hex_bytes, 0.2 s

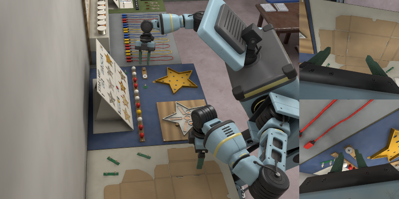R -14 1179 1633, -5 91 -42, 98 -3 -20, 35. L 206 1068 869, 0 100 0, 0 0 -100, 110. Base. Camera 1222, 1 67 74, 100 -1 0

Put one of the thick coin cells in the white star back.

81E8078B07D37E17A5AF2800800800800800800000800800800
